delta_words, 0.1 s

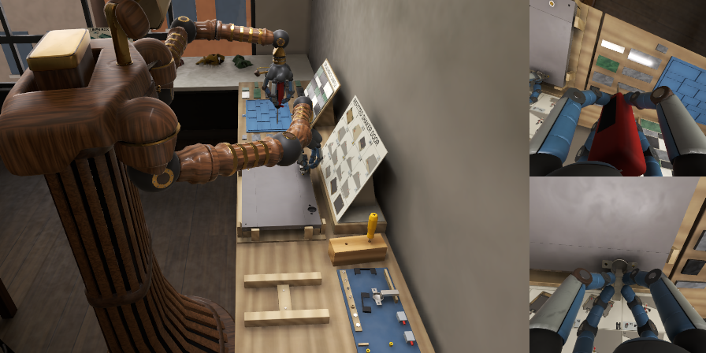R 189 993 1526, 14 99 0, 61 -9 79, 18, tips 0 -19 178, 21 4 177, 3 19 177, -19 -3 176. L 59 815 1818, -1 100 -1, -93 -1 38, 35, tips 0 29 177, 30 -3 177, 2 -26 176, -25 -2 176. Base. Camera 1097, 0 57 82, 100 1 0

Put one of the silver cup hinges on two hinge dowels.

R right 1 down 2 tipleft 2 close 15t502510494i486487492m489487493r508512496 L up 1 close 15t498476486i466500479m502535477r535500477 B500500500
